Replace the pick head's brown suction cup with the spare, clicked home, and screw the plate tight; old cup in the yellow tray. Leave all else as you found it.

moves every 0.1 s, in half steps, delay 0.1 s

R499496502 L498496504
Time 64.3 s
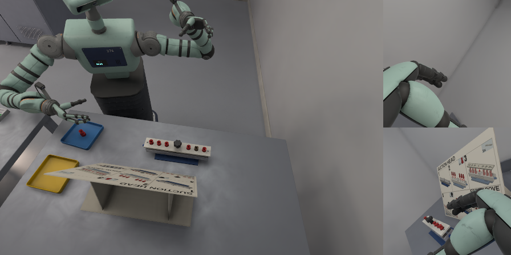C555 R404638365591511540540500408081t513490603i518589604m503589605e293658402 L510577404482507402404519519081t513510603i518411604m503411605e530637480

B500502499
B501508498
L499498502 B501515496
R506498502 B502523493
B503531490
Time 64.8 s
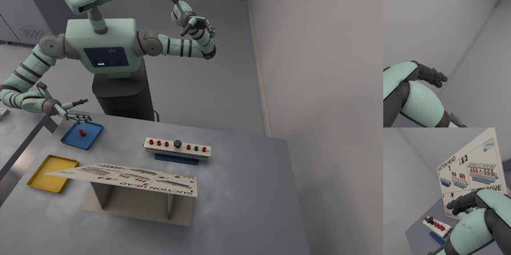C555 R406638365591510539539500408081t513490603i518589604m503589605e296658403 L512577403481507402404519520081t513510603i518411604m503411605e534637480

L509500504 B503538488
B504544487
B505550485
B505555483
B506559482
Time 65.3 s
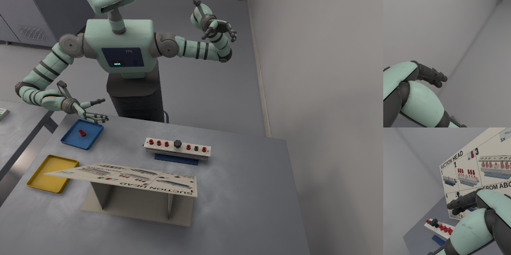C555 R424638366593510534535500406081t513490603i518589604m503589605e314658409 L532577399476507403405519525081t513510603i518411604m503411605e555637475

B506564481
B506567480
B507569479
B507570478
B507570478
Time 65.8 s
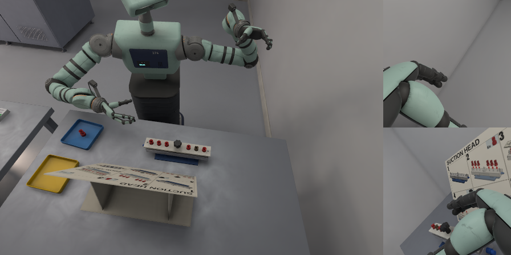C555 R452638366596511527527500404081t513490603i518589604m503589605e344658417 L562577391469507405407519532081t513510603i518411604m503411605e589637464

B507569479
B507568479
B506566480
B506564481
B506559482
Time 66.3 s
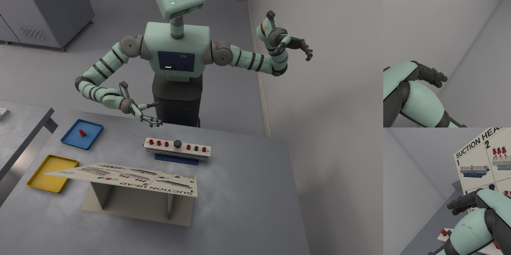C555 R482638363598511519519500402081t513490603i518589604m503589605e382658424 L594577378461507408410519540081t513510603i518411604m503411605e631637448

B505555483
B504550485
B504543487
B504536489
B503530491
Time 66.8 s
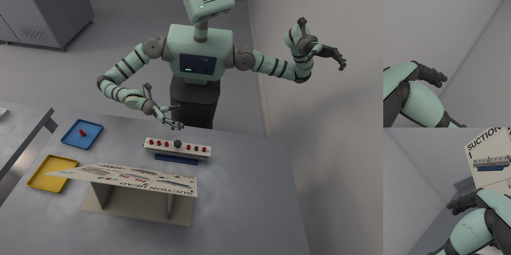C555 R501638360599511513513500401081t513490603i518589604m503589605e404658426 L614578369456507411412519545081t513510603i518411604m503411605e654637436

B502523493
B501515495
B500507498
hold
hold
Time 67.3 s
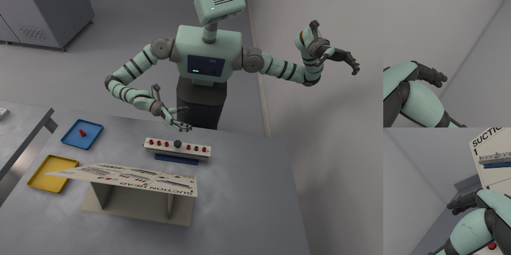C555 R506638359599511512512500401081t513490603i518589604m503589605e411658427 L619577366454507411413519546081t513510603i518411604m503411605e661637433

hold
hold
hold
hold
hold
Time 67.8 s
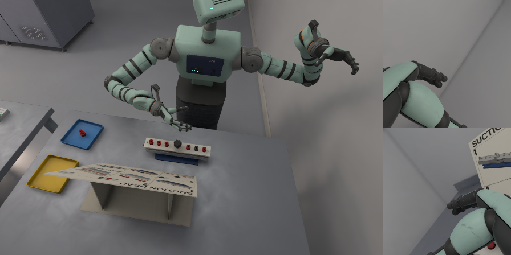C555 R506638359599511512512500401081t513490603i518589604m503589605e411658426 L619577366455507411413519546081t513510603i518411604m503411605e660637433

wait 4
Li501500500
Lm501500500
Li502500500m502500500
hold
hold
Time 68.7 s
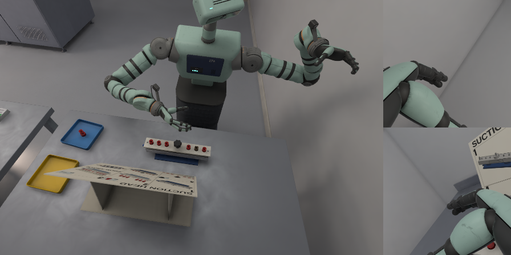C555 R506638359599511512512500401081t513490603i518589604m503589605e411658427 L618577366455507411413519546081t513510603i519411604m505411605e660637433

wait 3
L497498501
L492502494502502496500
L483510484506506492500e497500488
L472518473509508489500e493502475
L461526464512510483500e491498470
L449536456514514478500e489494469
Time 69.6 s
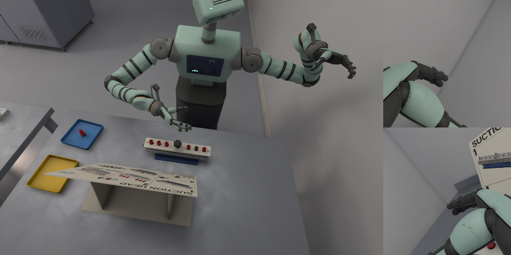C555 R506638359599511512512500401081t513490603i518589604m503589605e411658426 L615580362452513413416522550081t513510603i520411604m505411605e660637431

L438544452517516475500e488494462
L430550450518518469500e484490456
L422558449518522464500e482490455
L417566449519524460500e479488452
L417570455519524456500e478484451
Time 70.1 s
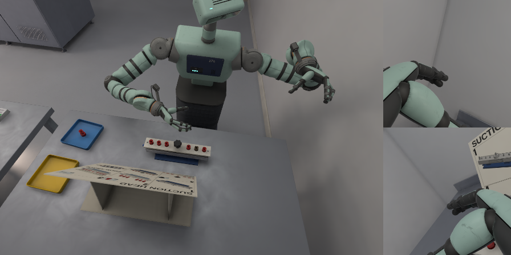C555 R506638359599511512512500401081t513490603i518589604m503589605e411658427 L597595349447539425432533566081t513510603i520411604m505411605e656634420

L418576463517526455500e476482455
L423578467516526453500e475480457
L431578473515526450500e477472462
L441578481514524452500e479470467
L452576486512522453500e480476470
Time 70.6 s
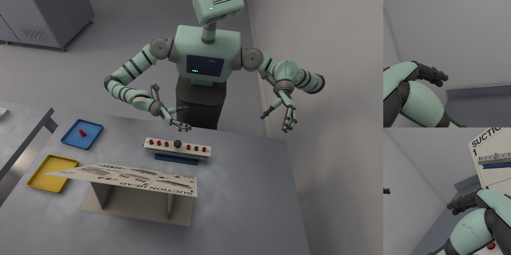C555 R506638359599511512512500401081t513490603i518589604m503589605e411658427 L577617338457572446466543584081t513510603i520411604m505411605e650628408

L465572489510522456500e480474476
L475566492511520459500e483474479
L487556494510516463500e484476482
L493546497507512468500e488480486
L498536499504510476500e491484492
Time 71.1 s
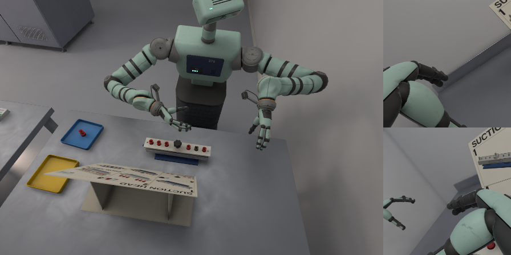C555 R506638359599511512512500401081t513490603i518589604m503589605e410658426 L569638335482590460500541591081t513510603i520411604m505411605e645620402

L500524500503508482500e493484495
L502516501503504488500e494494493
L501506503502502494500e497496497
hold
hold
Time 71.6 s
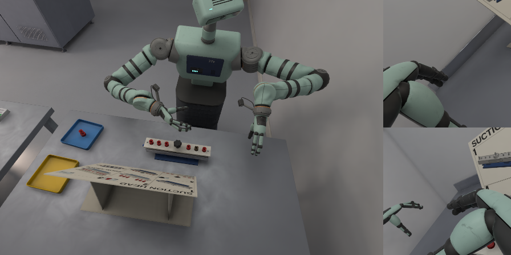C555 R506638359599511512512500401081t513490603i518589604m503589605e410658426 L569645334494593463511537592081t513510603i520411604m505411605e644617401

hold
L499496502
hold
hold
L499494502
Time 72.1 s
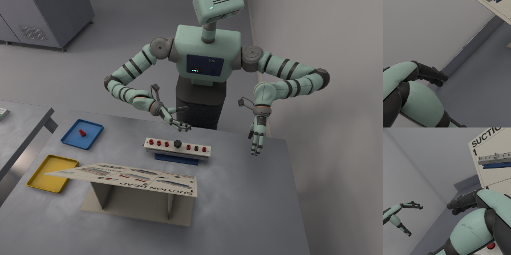C555 R506638359599511512512500401081t513490603i518589604m503589605e411658427 L569645334494593464511537592081t513510603i520411604m505411605e644617401

L500492504
hold
L499496502
hold
hold
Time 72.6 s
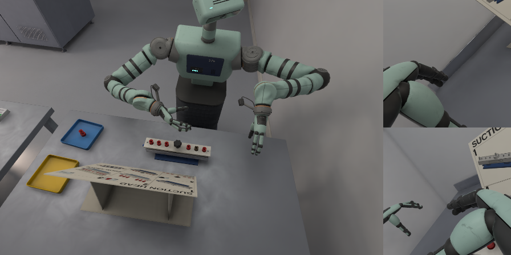C555 R506638359599511512512500401081t513490603i518589604m503589605e411658427 L569644334494593463511537592081t513510603i520411604m505411605e644616401

hold
Ri501500500m501500500
Ri502500500
Rm502500500
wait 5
R508500508500498504500
R525508517504492517500e506488481
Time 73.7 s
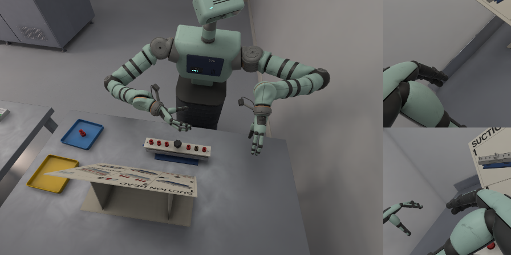C555 R506638360599512513513500401081t513490603i520589604m505589605e411658426 L569644334494593463511537592081t513510603i520411604m505411605e644616401

R543522532505486535500e510474467
R550536541506484553500e513454455
R541546542505488570500e516436448
R521550533500498581500e520420443
R494542515489510587500e523410447
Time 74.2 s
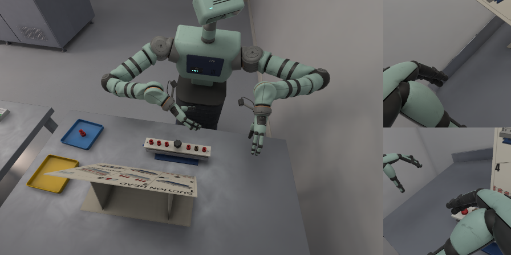C555 R516649368582552523520512403081t513490603i520589604m506589605e413649418 L569644334494593463511537592081t513510603i520411604m505411605e644616401

R466524494477524588500
R444496474466534579500
R435470463458540567500
R438450462453538554500
R450442470455532539500
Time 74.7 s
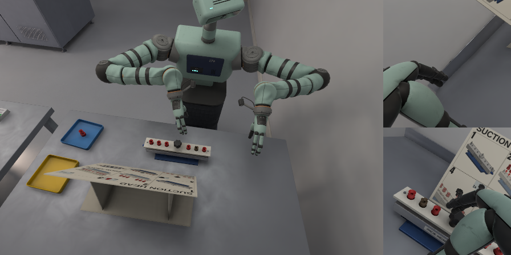C555 R502652362529595485487488402081t513490603i520589604m506589605e419624407 L569644334494593463511537592081t513510603i520411604m505411605e644616401

R465448480465522526500e516454494
R480466491478512515500
R492484499
R497494501499502502500
hold
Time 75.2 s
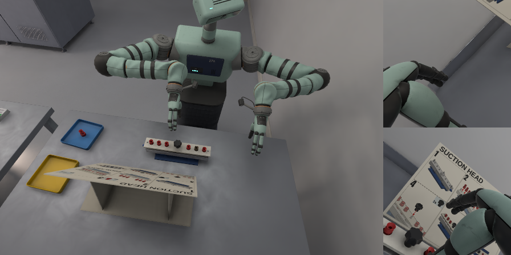C555 R495643357509592461478464409081t513490603i520589604m506589605e422613406 L569644334494593463511537592081t513510603i520411604m505411605e644617401

hold
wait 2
R500496504
R499496506
hold
hold
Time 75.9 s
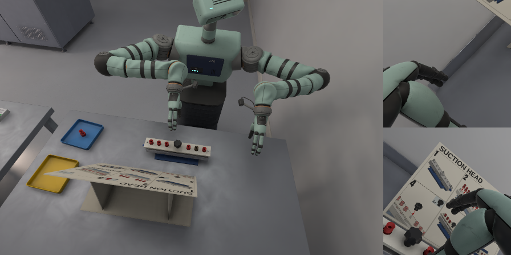C555 R495642357509592461478464409081t513490603i520589604m506589605e422613406 L569644334494593463511537592081t513510603i520411604m505411605e644616401

hold
R502500496504510500500t500504501i500492501m500495500
R502506490510522498500
R504510485515534496500t500504501m500495500
R506514481519544495500t500506500m500495500
R508516477524548495500t500505501i500499500m500498500
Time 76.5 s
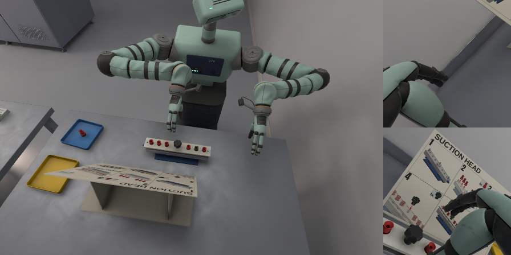C555 R495644355505594467463471412077t513493604i520581605m506585605e428610402 L569644334494593463511537592081t513510603i520411604m505411605e644617401

R507518475526552496500t500513502i500494501m500495501
R505518474526554496500t500502500i500499500m500499500
R504518476524552495500t500509501i500495501m500494500e573462483
R503524477522548494500t500495499i500503500m500500499e570462489
R502528481519542495500m500501500e567474492 Le499502497
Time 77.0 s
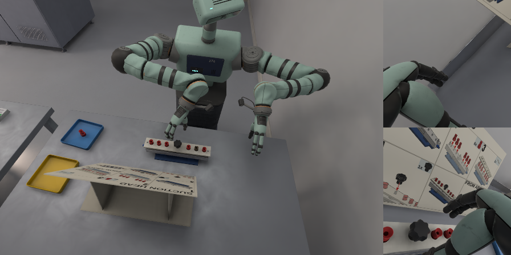C555 R497651348499599490424492436064t513502606i520578606m506580605e447599396 L569644334494593463511537592081t513510603i520411604m505411605e644617401

R500532489512526497500e547490492
R498536495505510498500i500501499e523506492
R497518501e511504496
R498508506
hold
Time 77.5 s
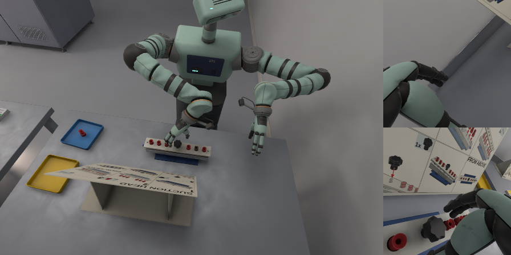C555 R497660345500600501412500453070t513498605i520580605m506581605e457596395 L569644334494593463511537592081t513510603i520411604m505411605e644616401

hold
R496502498500484500500t500501500i500496500m500498500
R495508496500468500500t500507500i500491500m500492500
R495510496498462499500t500510500i500487500m500488500
R495510496498464499500t500510500i500487500m500488500
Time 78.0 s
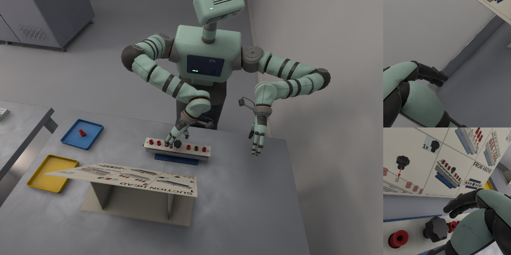C555 R497661344500600501418500443065t513500605i520576605m506578606e454598394 L569644334494593463511537592081t513510603i520411604m505411605e644616401

R496506498500476500500t500509499i500488500m500488499
R499500502500488500500t500509500i500488500m500488500
R501496503500492500500t500510500i500488500m500488500
R499496502500490500500t500510500i500489500m500488500
R498498504500478500500t500510500i500501500m500499500
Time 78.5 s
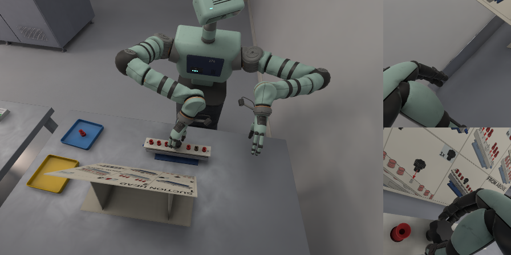C555 R497662343499600500432500427030t513516605i520558606m506559606e447602395 L569644334494593463511537592081t513510603i520411604m505411605e644616401

R500498504501460498500t500511500m500502499
R502498505501432498500t500510497i499491497m499492497
R500500504501406498500t501520493i498482495m499484494
R497500503499394497500t503527488i497477493m499478492
R498498504499392497500m500480492
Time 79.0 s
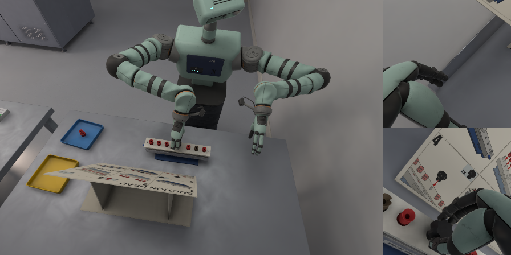C555 R497662343500600501476501403024t513521605i521557606m505558606e435610398 L569644334494593463511537592081t513510603i520411604m505411605e644616401

R498498506500392500500t503529488i497482493m500483492 L500496504
R498498506498400499500m500484493
R498498504499438497500
R498496504499478497500
hold
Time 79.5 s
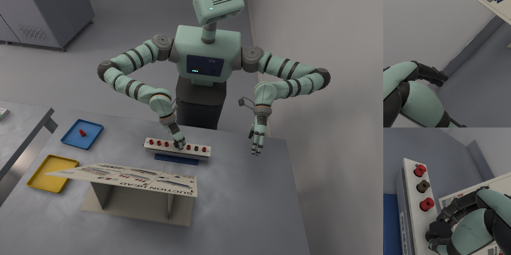C555 R497662343500600500559500419023t513520604i521555605m505556605e422622405 L569644334494593463511537592081t513510603i520411604m505411605e644616401

hold
Rt502523493i497486496m500487495
Rt501508499i499495499m500496499
Rt500499500i500501500m500501500
Rt500499500i500501500m500501500
Rt500499500i500502500m500502500
Rt500498500i500502500m500502500
R499498502t500495499i500506499m500505499
Rt500491500i499511499m500510499
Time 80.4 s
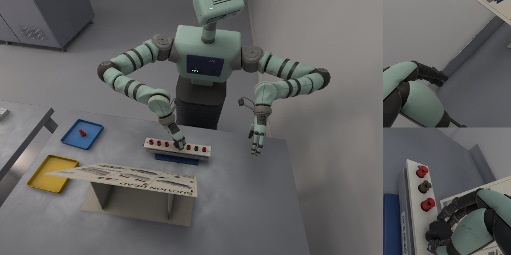C555 R497662343500600499560499420028t513518605i522558606m504559606e422622405 L569644334494593463511537592081t513510603i520411604m505411605e644616401

Rt500487500i499515500m501514500
Rt500485500i499517500m501517500
Rt500488500i499513500
hold
hold
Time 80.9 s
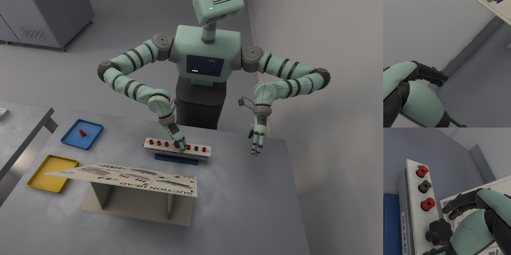C555 R497662343500600500560499420066t513500604i521579605m505579605e422622405 L569644334494593463511537592081t513510603i520411604m505411605e644616401

hold
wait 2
R499496502500504500500
R498498504502524501500
R498498504502544501500
R501496503500554500500
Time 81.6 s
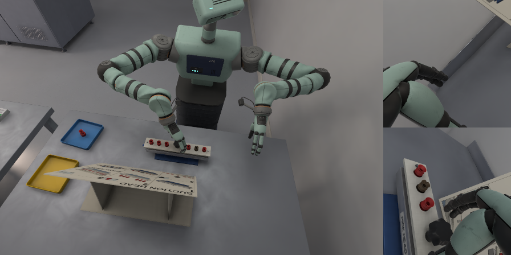C555 R497663343500600500554500416070t513498604i520580605m505580605e422621404 L569644334494593463511537592081t513510603i520411604m505411605e644616401

R500496500496552498500
R501494492488532497500
R505490483478512495500
R505490478474502495500
R501492478474500495500
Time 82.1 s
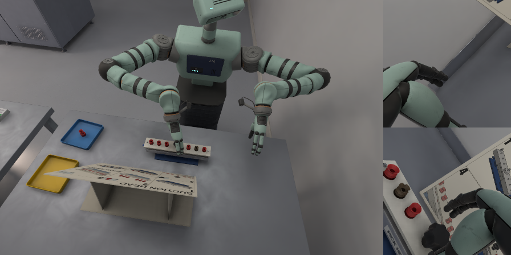C555 R497662341502600492521491403070t513498604i520580605m505580605e425619403 L569644334494593463511537592081t513510603i520411604m505411605e644616401

R491494481
R482496481494500498500
R484498476t499506501
R494498469t498508502
R509498469t500510502
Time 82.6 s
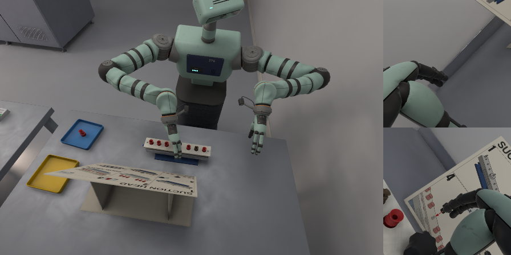C555 R495661335505598480521480404077t512491603i520580605m505580605e424622404 L569644335494593463511537592081t513510603i520411604m505411605e644616401

R523498477t503511502
R530496491t506510502
R533496503t509507501
R531496518t510501501
R520496528t510497500
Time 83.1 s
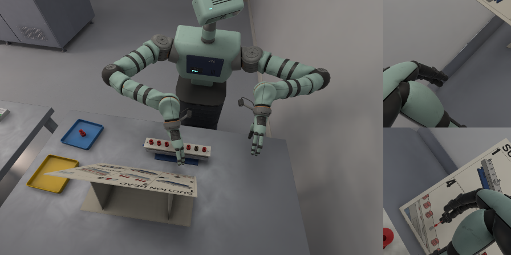C555 R500661329505598480521480404062t508506605i520580605m505580605e429622400 L569645334494593464511537592081t513510603i520411604m505411605e644616401

R507498534t507493500
R495498533t504490499
R482498527t500489499
R472498519t497489499
R470498504t494492499
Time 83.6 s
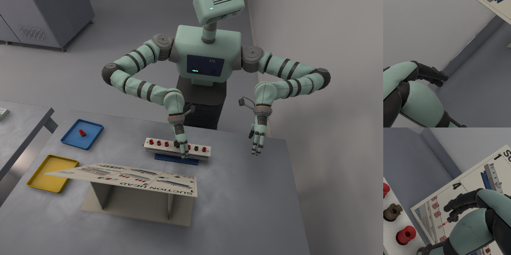C555 R501660336505598480521479404066t521502605i520580605m505580605e427622401 L569644334494593463511537592081t513510603i520411604m505411605e644616401

R470498494t493495499
R475498483t491499499
R483498473499498502500t490503500
R498496469t491507501
R513496471t495510501
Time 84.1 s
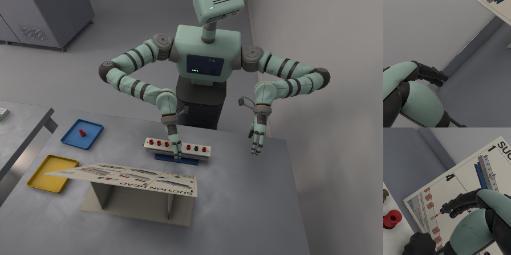C555 R495660334504598480521480404079t514489603i520580605m505580605e424622403 L569644335494593463511537592081t513510603i520411604m505411605e644616401

R526496481t500509501
R533496495t504507501
R533496510t507505502
R528496521t511501502
R520496530t512495501
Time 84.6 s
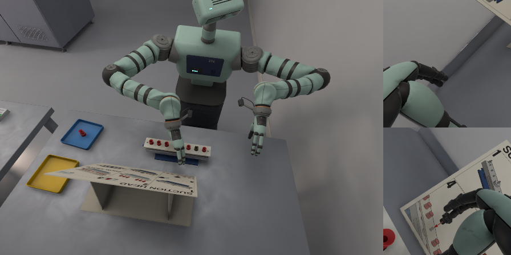C555 R500660330504598480522479405062t503505604i520580605m505580605e429623400 L569645334494593464511537592081t513510603i520411604m505411605e644616401

R508498536t512489500
R490498533t508485499
R476498525t503485498e478494515
R468498513t498487498
R467498501t495490498
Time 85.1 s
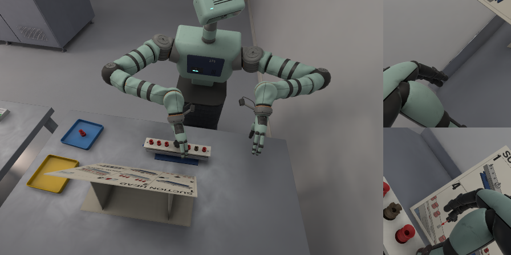C555 R501660337504598479521479405067t521501605i520580605m505580605e426621401 L570644334494593463511537592081t513510603i520411604m505411605e644616401

R472498488
R479498478t492499500
R492498473t491503501
R504498471t491508502
R517498475t495511502
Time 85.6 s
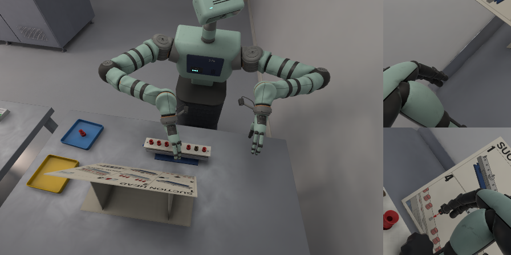C555 R495660333504598480521480404081t514487602i520580605m505580605e424622403 L569644335494593463511537592081t513510603i520411604m505411605e644616401

R529498484t501512502
R534496497t505511502
R534496512t510507502
R528496527t513502502
R515498535t514495501
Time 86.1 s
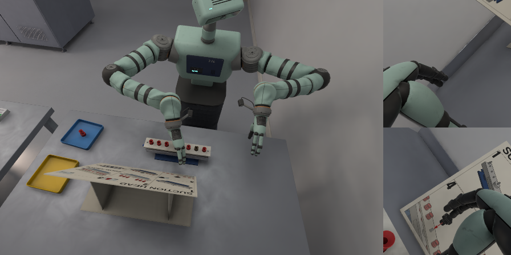C555 R500660330504598480522480405062t503506604i520580605m505580605e429622400 L569645334494593464511537592081t513510603i520411604m505411605e644616401

R500498535t512489500
R485498530t506485499
R473498521t501486499
R468498508t497488499
R469498495t495491499
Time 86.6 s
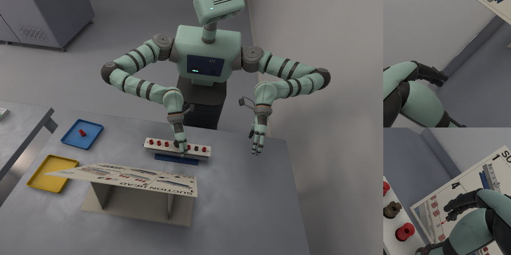C555 R500660337504598479521479405067t522500605i520580605m505580605e426621402 L569644334494593463511537592081t513510603i520411604m505411605e644616401

R474498484t494495499
R484498476t493500500
R496498470t492505501
R508498471t491511502
R522498475t495514502
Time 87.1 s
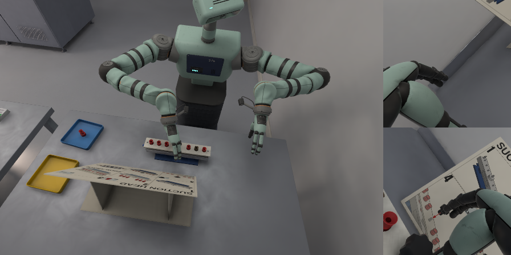C555 R495660333504598480521480404081t514485602i520580605m505580605e424622403 L569644335494593463511537592081t513510603i520411604m505411605e644616401

R533498488t501513502
R538496503t506509502
R533496521t510505502
R525496528t512499501
R525498522t512492500
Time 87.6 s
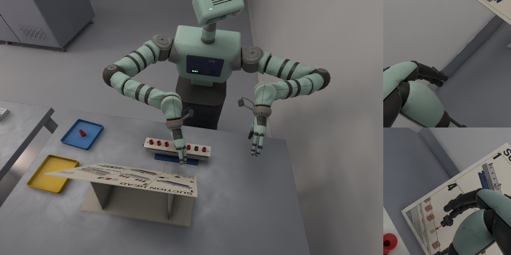C555 R501660330504598480522480405059t504509604i520580605m505580605e429622399 L569645334494593464511537592081t513510603i520411604m505411605e644616401

R524498515t509488500e517496490
R508498527t503491500
R485498544503500499500t498495500
R461500540513500501500t496498500
R449502528522500505500
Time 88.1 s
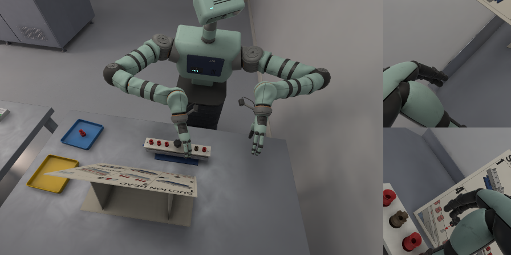C555 R503660339504598481521481404070t515498605i520580605m505580605e427620401 L569644334494593464511537592081t513510603i520411604m505411605e644616401

R463504521526500505500
R484504517526508505500
R498500510516546503500
R500498504506586501500
R501496503502604501500
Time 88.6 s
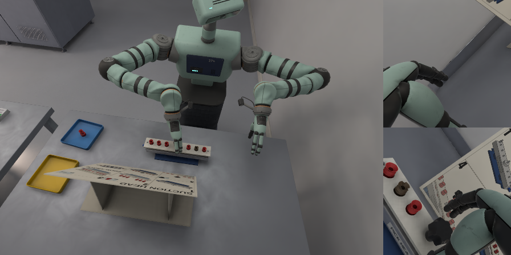C555 R496662343500600500507500400070t513498605i520580605m505580605e428615401 L569644334494593463511537592081t513510603i520411604m505411605e644616401

R501494503499608502500
R501494503499608502500
R499494502499600502500
R500494500498562504500
R499494502498522504500
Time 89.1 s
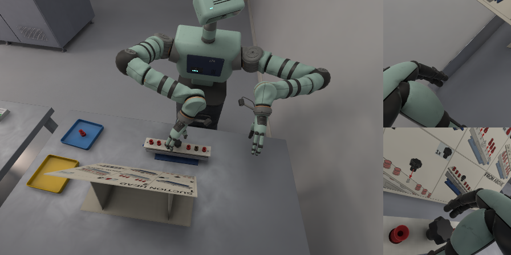C555 R497662343501600501421501438070t513498605i520580605m505580605e451600394 L569644334494593463511537592081t513510603i520411604m505411605e644616401

hold
hold
hold
hold
R499498502500480500500t500505500i500494500m500494500
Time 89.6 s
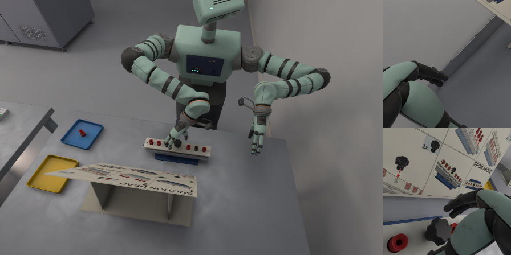C555 R497661343500600500416500446070t513498605i520580605m505580605e455599394 L569644334494593463511537592081t513510603i520411604m505411605e644616401

R499498502501458498500t500510500i500489500m500489500
R497498503501450498500t500511500i500488500m500488500
R497498503498452499500t500510500i500488500m500488500
R497498503498468499500t500510500i500488500m500488500
R499496502500484500500t500510500i500488500m500488500
